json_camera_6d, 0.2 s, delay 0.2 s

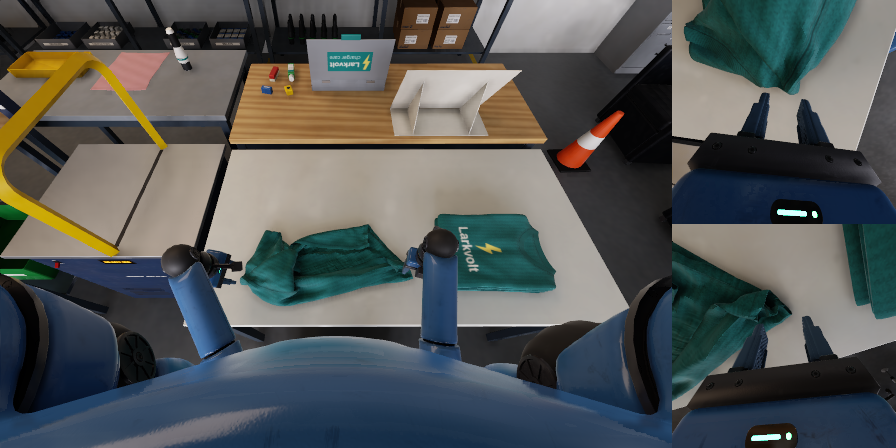R 248 149 808, 0 45 89, 96 24 -12, 50. L -320 153 793, 15 31 94, -20 94 -28, 40. Base. Head 0 60. Camera 846, 0 -50 -87
{"right": {"position": [0.248, 0.149, 0.808], "rotation": [0.270, -0.858, 0.437, 0.963, 0.241, -0.120], "gripper": 0.050}, "left": {"position": [-0.320, 0.153, 0.793], "rotation": [0.968, 0.144, -0.205, -0.199, 0.939, -0.280], "gripper": 0.040}, "base": [0.000, 0.000, 0.000], "head": [0.002, 1.046]}

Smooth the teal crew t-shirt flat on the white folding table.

{"right": {"position": [0.239, 0.128, 0.801], "rotation": [0.416, -0.811, 0.412, 0.909, 0.372, -0.187], "gripper": 0.050}, "left": {"position": [-0.322, 0.138, 0.782], "rotation": [0.915, 0.343, -0.211, -0.390, 0.886, -0.252], "gripper": 0.040}, "base": [0.000, 0.000, 0.000], "head": [0.002, 1.046]}
